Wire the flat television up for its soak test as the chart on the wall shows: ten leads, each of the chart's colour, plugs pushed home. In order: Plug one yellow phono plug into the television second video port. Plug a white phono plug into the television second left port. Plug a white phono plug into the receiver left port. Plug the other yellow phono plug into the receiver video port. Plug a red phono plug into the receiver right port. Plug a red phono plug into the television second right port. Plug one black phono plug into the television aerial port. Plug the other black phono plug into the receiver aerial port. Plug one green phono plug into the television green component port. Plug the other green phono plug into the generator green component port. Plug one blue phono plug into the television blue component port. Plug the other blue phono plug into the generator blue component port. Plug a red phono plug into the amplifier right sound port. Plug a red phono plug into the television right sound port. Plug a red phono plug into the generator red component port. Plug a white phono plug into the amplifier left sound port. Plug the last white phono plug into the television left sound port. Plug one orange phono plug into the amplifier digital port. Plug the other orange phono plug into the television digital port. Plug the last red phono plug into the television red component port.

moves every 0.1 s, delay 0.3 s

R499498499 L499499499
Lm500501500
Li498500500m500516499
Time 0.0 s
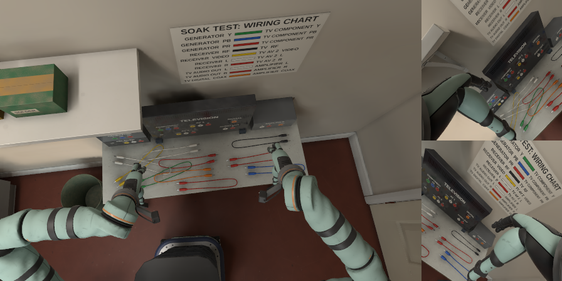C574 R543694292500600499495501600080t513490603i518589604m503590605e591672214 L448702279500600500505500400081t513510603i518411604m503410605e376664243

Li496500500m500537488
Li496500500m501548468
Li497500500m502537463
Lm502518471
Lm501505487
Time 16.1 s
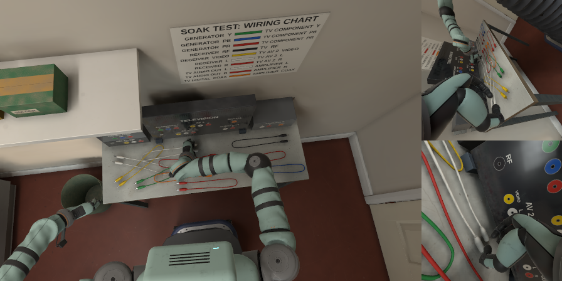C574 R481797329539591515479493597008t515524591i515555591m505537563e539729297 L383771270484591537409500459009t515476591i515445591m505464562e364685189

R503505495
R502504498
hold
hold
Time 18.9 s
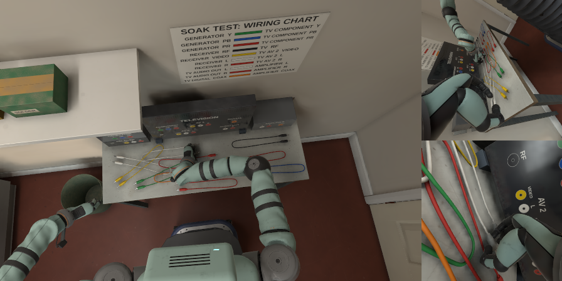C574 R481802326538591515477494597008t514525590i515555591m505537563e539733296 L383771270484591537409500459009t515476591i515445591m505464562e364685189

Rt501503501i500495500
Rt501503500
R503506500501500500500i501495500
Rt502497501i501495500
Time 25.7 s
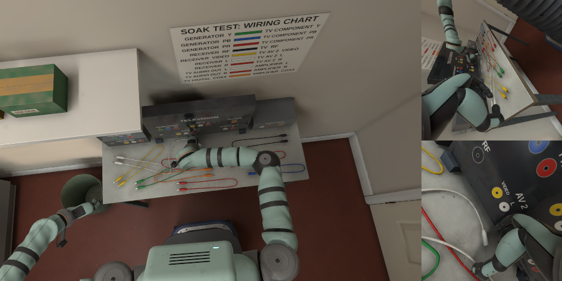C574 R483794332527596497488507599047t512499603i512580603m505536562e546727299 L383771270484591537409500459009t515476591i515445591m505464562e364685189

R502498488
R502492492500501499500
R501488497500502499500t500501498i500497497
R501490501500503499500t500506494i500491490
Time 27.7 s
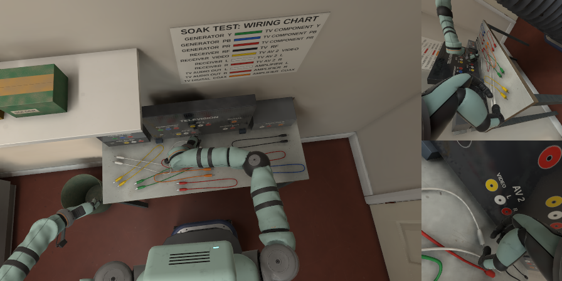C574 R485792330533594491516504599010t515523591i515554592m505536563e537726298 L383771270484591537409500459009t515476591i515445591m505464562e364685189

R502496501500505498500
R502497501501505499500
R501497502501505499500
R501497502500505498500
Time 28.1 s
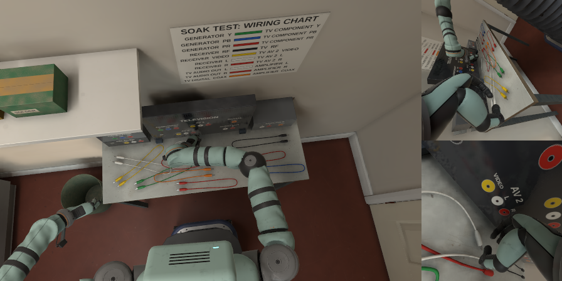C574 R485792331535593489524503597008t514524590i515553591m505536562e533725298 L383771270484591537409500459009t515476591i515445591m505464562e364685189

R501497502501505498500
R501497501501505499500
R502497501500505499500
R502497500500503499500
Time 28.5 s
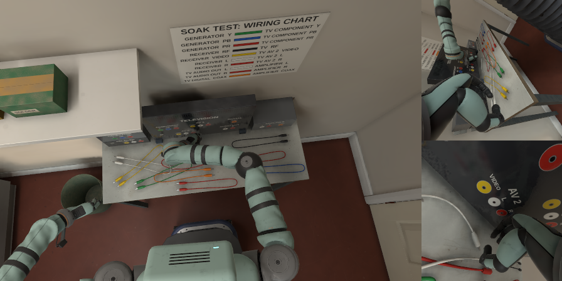C574 R485791332537592486532501595008t514524590i515555591m505536562e530725297 L383771270484591537409500459009t515476591i515445591m505464562e364685189

R501498499
hold
hold
R501503499502503499500
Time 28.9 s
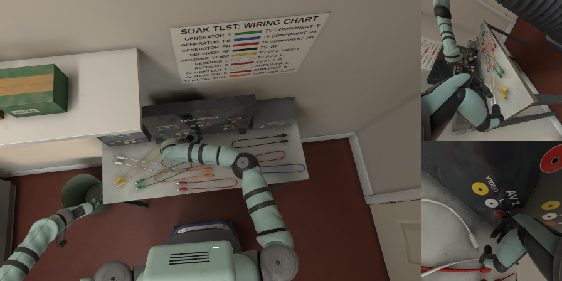C574 R485790333537591484538500592008t514524590i515555591m505536562e528724297 L383771270484591537409500459009t515476591i515445591m505464562e364685189

R501507499503506499500
R501510500503508499500
R501512500504508498500
R501515500503507498500
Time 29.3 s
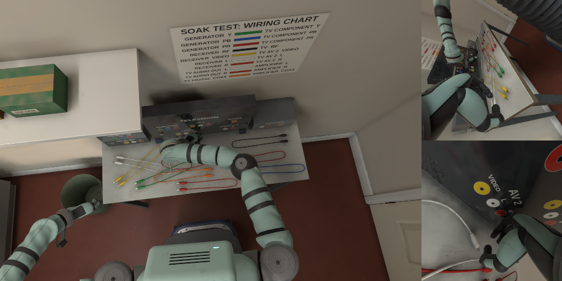C574 R485792333538591485541498591008t514524590i515555591m505536562e527725296 L384771270484591537409500459009t515476591i515445591m505464562e364685189

R501517499502505499500
R500514497
R499509495
R499504496
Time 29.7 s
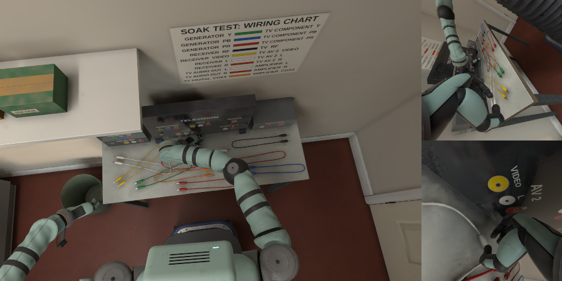C574 R485798333538591484551494586008t514524590i515555591m505536562e521730293 L383771270484591537409500459009t515476591i515445591m505464562e364685189

hold
hold
Rt501501501i500498500m501500500
Rt501503501i500496500
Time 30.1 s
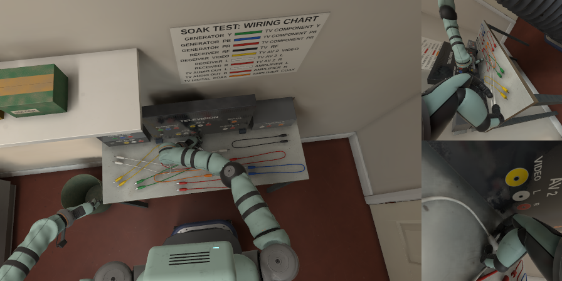C574 R484802332538591484552493585007t514526589i515555591m505536562e518733291 L384771270484591537409500459009t515476591i515445591m505464562e364685189

hold
Ri500496500
Ri500496501
Ri500496501
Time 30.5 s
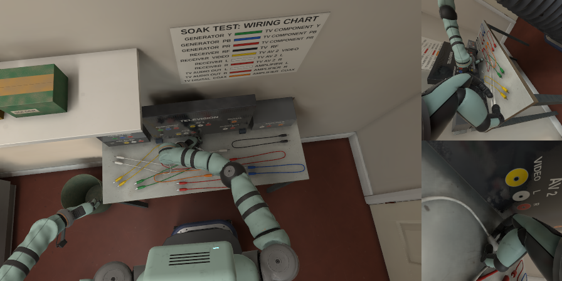C574 R484802332538591484552493585005t514527590i515553591m505536562e518733291 L383771270484591537409500459009t515476591i515445591m505464562e364685189

Rt501498500i500499500
Rt501501499i501497498m500500498
Rt501505497i501494496m500500497
Rt501506497
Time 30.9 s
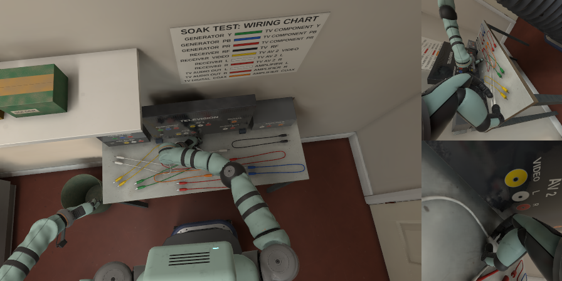C574 R484802333538591485552493585002t514528590i515550592m506536562e518733291 L383771270484591537409500459009t515476591i515445591m505464562e364685189

R502498499t502507497i501493497m500500497
R502491499t502507498m500500497
R501483499t501506498i501495498
R501480498t500503499i500497499m500500497
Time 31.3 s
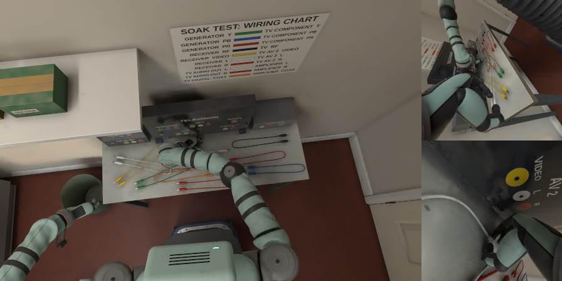C574 R484802332538591484552493585001t514529589i515549590m506536560e518733291 L383771270484591537409500459009t515476591i515445591m505464562e364685189

R501482498t500502500i500498500
R501488499i500498499m500500497
Rm500501498
Rt501504499i501496498
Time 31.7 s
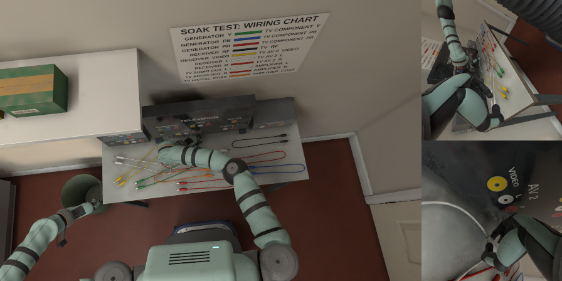C574 R485796332538591485552493585001t514529589i515549591m506537556e520730293 L383771270484591537409500459009t515476591i515445591m505464562e364685189

hold
hold
R505498499500496500500
R509498500500492500500
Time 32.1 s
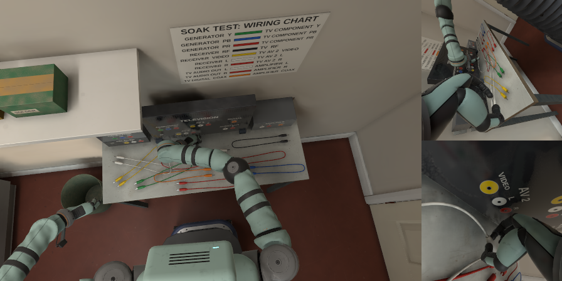C574 R484794332538591484552493585002t515529590i515549591m506537554e521728293 L383771270484591537409500459009t515476591i515445591m505464562e364685189

R511499500499491501500
R512499500498490501500t500503499
R513499501499489500500
R513499501499488500500t500504498i501495498
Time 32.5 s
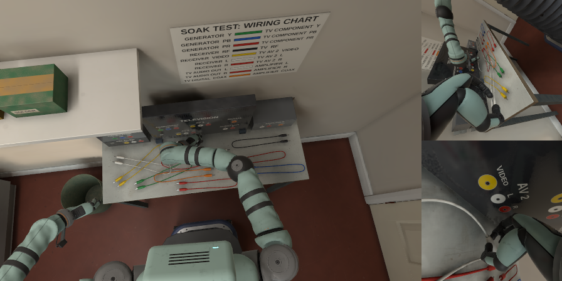C574 R487794333539591487545493589002t515529590i516549591m506537554e524727295 L383771270484591537409500459009t515476591i515445591m505464562e364685189

R512499500498489500500i500496499
R512499500498489500500i500495498m500500499
R512500501499489500500i500496498
R512500501499490501500t500503499
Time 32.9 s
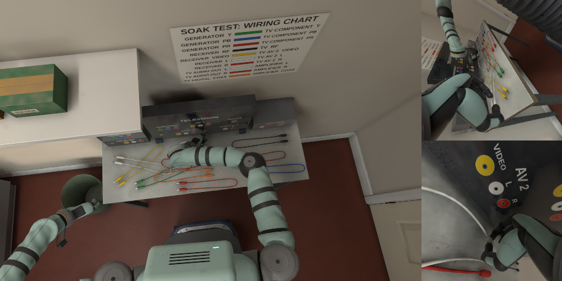C574 R492795333541591492529495596002t515529590i516549592m506537554e534726298 L383771270484591537409500459009t515476591i515445591m505464562e364685189

R512500500499490501500
R512501500499490500500m500500501
R511502501499490500500
R511502501499490500500
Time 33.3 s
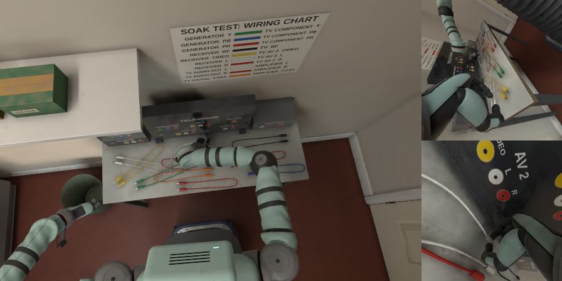C574 R497795334541591497513497599002t514529590i515549592m506537553e543726299 L383771270484591537409500459009t515476591i515445591m505464562e364685189

R511503501499490500500
R510505500499491500500
R508509500499494501500
R505512500500496501500t500503499i500497499e503505498
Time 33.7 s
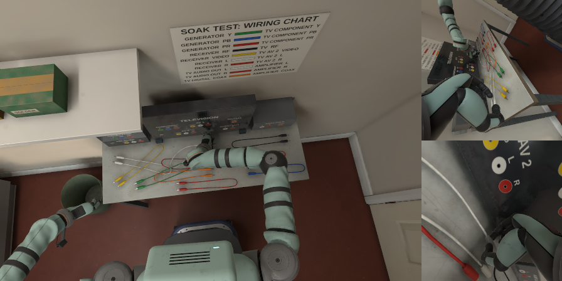C574 R501797335541591502497499600002t514529590i515549592m506537554e552726299 L383771270484591537409500459009t515476591i515445591m505464562e364685189

R502508499t500501500i500499500
R501502499t500499500i500501500
Rt500498500
Rt500498500i500502500
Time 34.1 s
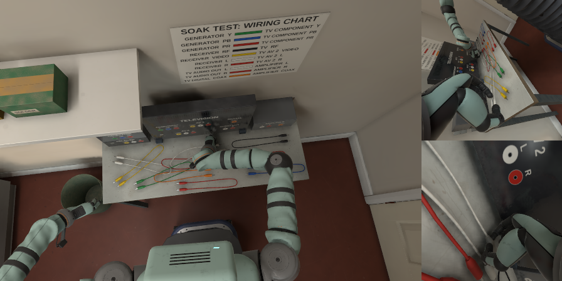C574 R504801335540591505488500599002t514529590i515549592m506537554e556727298 L384771270484591537409500459009t515476591i515445591m505464562e364685189

Rt500497500i500503500
Rt500496500i499504500
Rt500497500i499504499m500499503
Rm500500505
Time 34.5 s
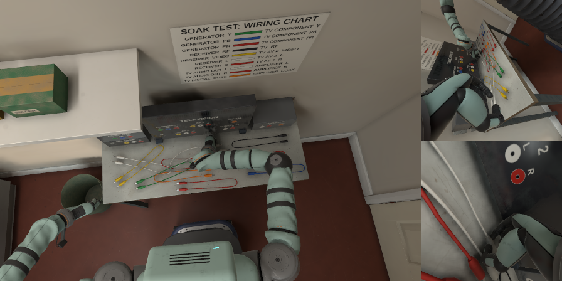C574 R504802335540591505488499599005t514527590i515551592m506537554e556728298 L383771270484591537409500459009t515476591i515445591m505464562e364685189

Rm500500505
Ri500501500m500500505
hold
Rm500500503
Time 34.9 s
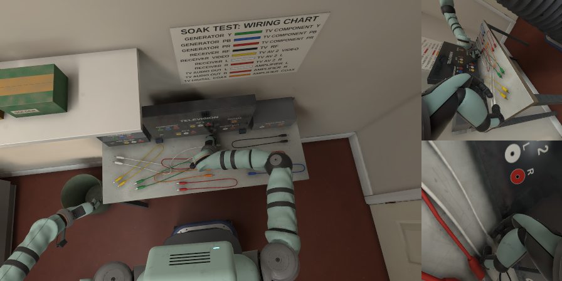C574 R504802335540591505488499599010t514523590i515555591m506537558e556728298 L383771270484591537409500459009t515476591i515445591m505464562e364685189

hold
hold
R502486498500499500500 L510502504499500499500t500501500i500499500
R505474497500496500500 L520505510497499499500
R510471495500490500500t501503499i500498499 L528508516496499499500
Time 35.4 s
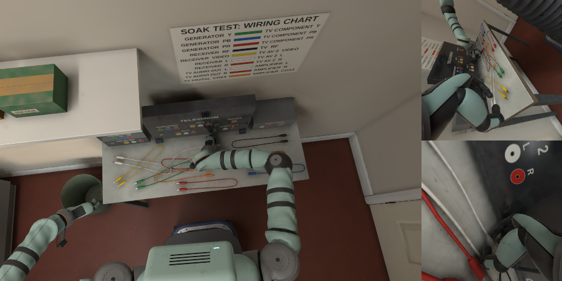C574 R504802335540591505488499599010t514523590i515555591m506537562e556728298 L383771270484591537409500459009t515476591i515445591m505464562e364685189

R516472492500486500500t501501500i500499500 L536511520496499499500
R524474489499483500500t500502499i500498499 L540512523497499498500
R531479486499482499500t501504499i501496499m500500497 L541513524497499498500
R538485483500482499500t500500501i500500501m499500500e550481481 L542513523497499499500
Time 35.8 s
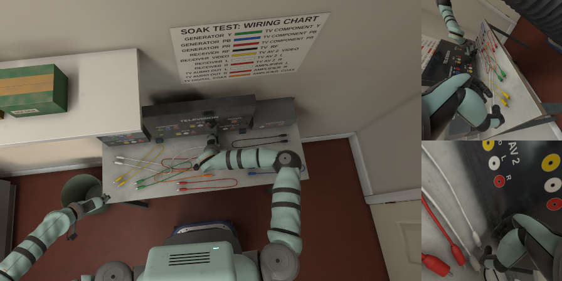C574 R507792334539591510477499597009t514524590i515555591m506537562e562722298 L393775275485593532409500458010t515476591i515445591m505464562e361686197

R545491480500482500500t500499501i500501501e554482473 L543513522498498499500
R550495478499483500500 L544513520498498498500
R551497477499484500500m500500501 L544513517497499498500
R551496476499484500500 L541513516496499499500
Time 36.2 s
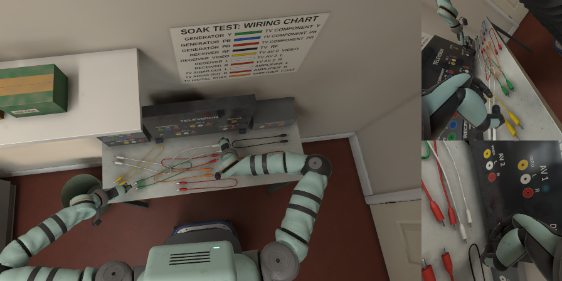C574 R521784328536591520452499588006t515526590i515553591m505537561e582713292 L411781286487595527410500457010t515476591i515445591m505464562e357697215

R549493474500484500500 L538512515497499499500
R548490473500484499500 L530509512497499499500
R548488472499484499500 L521506509498499499500
R547486472499484500500 L511503504
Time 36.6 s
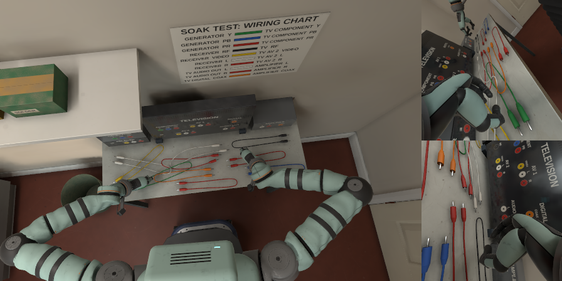C574 R543782318529591528431499573008t514525591i515554592m505537562e606706274 L430788294489597521411500455010t515476591i515445591m505464562e359714233

R543487473499484500500
R531490480499488500500
R518493489499492500500
R513496493499494500500
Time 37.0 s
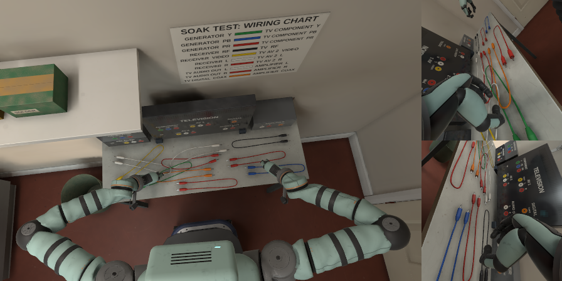C574 R563777306522591534416500554008t514525591i515554592m505537562e619694246 L438791297490598519411500454010t515476591i515445591m505464562e363722242

R512496493500494500500
R512495492500494500500
R513495491500494499500 L500498499
R514495491500492499500
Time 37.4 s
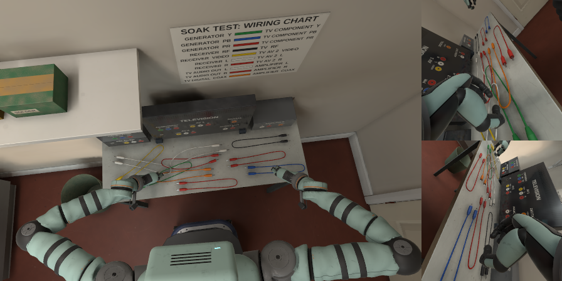C574 R571774301517592536409500542008t514525591i515554592m505537562e620688232 L438791297490598519411500454010t515476591i515445591m505464562e363722242

R515493492500489500500
R514493492500488501500
R511495492500489501500
R508496494500492500500
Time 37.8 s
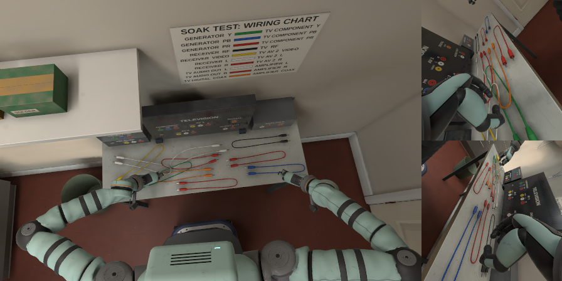C574 R577772298514591538405501532008t514525591i515554592m505537562e619685226 L438791297490598519411500454010t515476591i515445591m505464562e363722242

R504497497500496500500
hold
R500498499
hold
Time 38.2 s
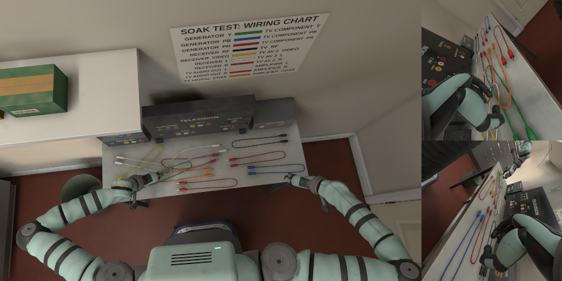C574 R582771295508591540402500518008t514525591i515554592m505537562e620688219 L438791297490598519411500454010t515476591i515445591m505464562e363722242

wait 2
R499499499 L499498498
R498499499
hold
L500498499
hold
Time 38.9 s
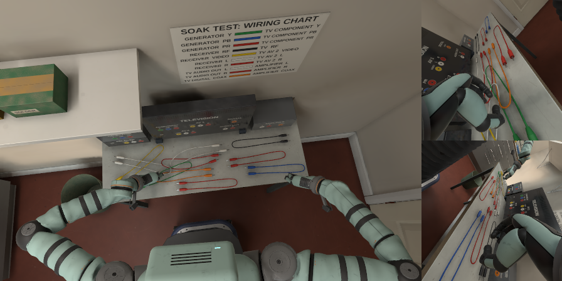C574 R582771295507591540402500518008t514525591i515554592m505537562e620688219 L438791297490598519411500454010t515476591i515445591m505464562e363722242

hold
L499504499
L499511500
L500516500499501500500
L500518500
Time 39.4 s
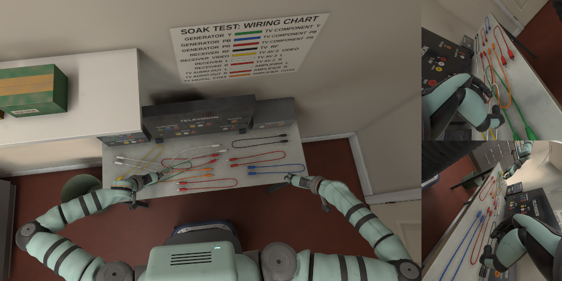C574 R581771295507591540402500518008t514525591i515554592m505537562e620688219 L438791297490598519411500454010t515476591i515445591m505464562e363722242

L500517499
L500515499
L500509499
L500503499
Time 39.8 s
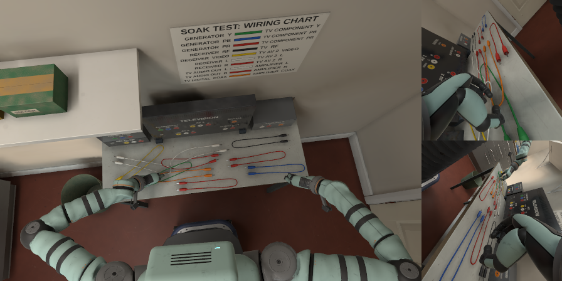C574 R581771295507591540402500518008t514525591i515554592m505537562e620688219 L438799297490598518411499455010t515476591i515445591m505464562e365727243

hold
hold
Lt500495500i500504501
hold
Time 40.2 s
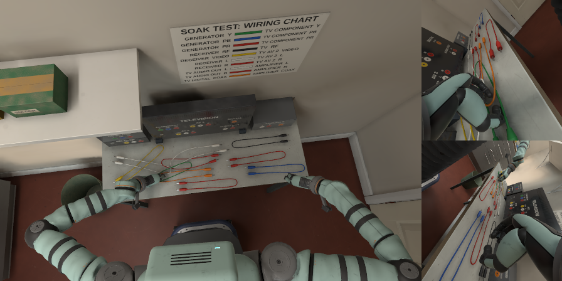C574 R581771295507591540402500518008t514525591i515554592m505537562e620688219 L438802297490598518411500455010t515477590i515445591m505464562e365729243

hold
Li501505500
hold
Lt500503500i501505500
Lt500504500i500504501
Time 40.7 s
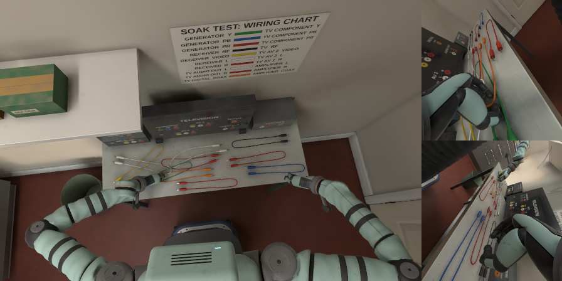C574 R581771295507591540402500518008t514525591i515554592m505537562e620688219 L438802297491598518411500455004t515472590i515448591m505464562e365729243

Li500504501
Li500504501
Li501504500
Lt500498500i500501500
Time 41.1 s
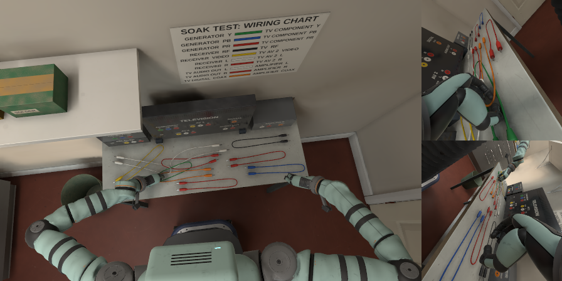C574 R581771295507591540402500518008t514525591i515554592m505537562e620688219 L438802297490598518411500455002t515473590i516453591m505464562e365729243

Lt500495499i500502499m500500498
Li500502499m500500497
Lt500495499
L499492499i500503499m500500497
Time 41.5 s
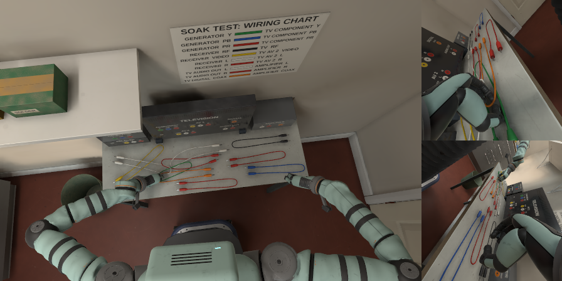C574 R581771295507591540402500518008t514525591i515554592m505537562e620688219 L438802297490598518411500455002t515475590i516456591m505464562e365729243

L498481499m500500497
L497470501
L495463502500501499500i500502500m500500498
R500498499 L494461502500502500500
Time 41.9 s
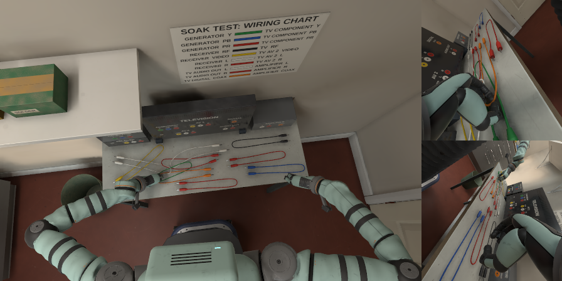C574 R581771295507591540402500518008t514525591i515554592m505537562e620688219 L438801297490598518411499455000t515471590i516457590m505464559e365728243

L494460501500503500500
L494460501500503500500t500497499i500503499
L494460501500503500500t500496499
L495460500500505499500i501504498
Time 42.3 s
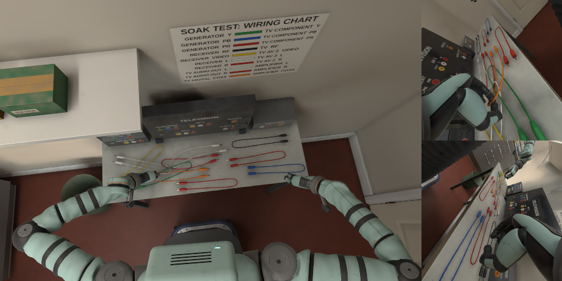C574 R581770295507591540402500518008t514525591i515554592m505537562e620688219 L436786298491598519410500456000t515471590i516458591m505464556e363717242

L496460500500505499500t501495498m500499499
L497459499499506500500
L499459498499507500500m500499498
L501460498500507500500
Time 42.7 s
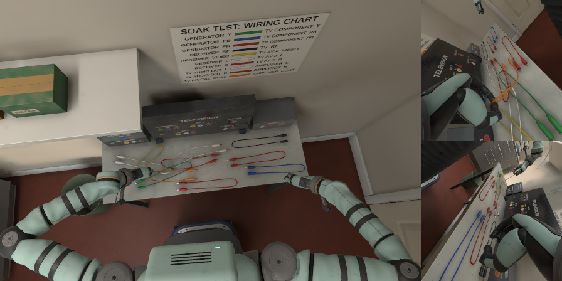C574 R581770295507591540402500518008t514525591i515554592m505537562e620688219 L434769299492598519408500462000t515471591i516458592m505464556e361705238

L502460497500507500500e502484497
L503460496500507500500
L505460495500507500500
L507461495499507500500
